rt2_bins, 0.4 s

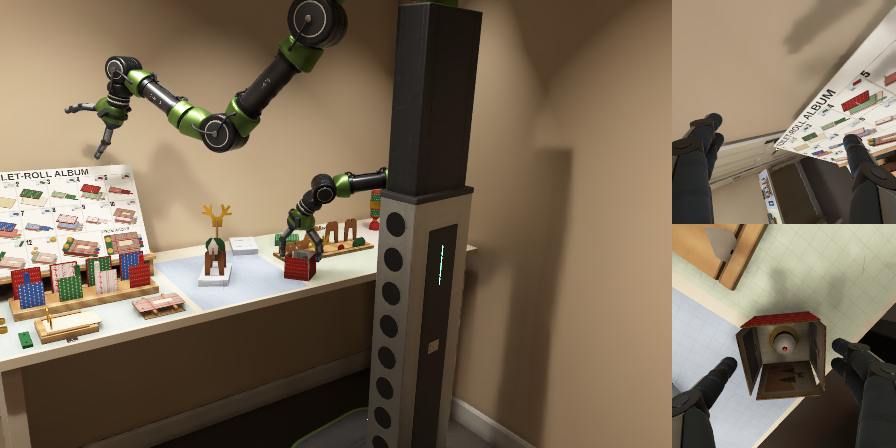R 324 59 73, 0 0 -100, -84 -54 1, 104, tips 0 -61 146, 12 60 147, -12 60 147. L 709 565 450, 74 40 -54, -47 -26 -84, 126, tips 0 75 145, 12 -74 147, -12 -74 147. Base. Camera -943 1130 641, 69 -67 -27, -69 -73 4

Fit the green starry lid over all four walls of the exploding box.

0 128 127 145 128 128 128 44 128 128 128 128 128 128 128 128 128 128 128 128 128 128 128 0 128 128 128 128 128 128 128 128 128 128 128 128
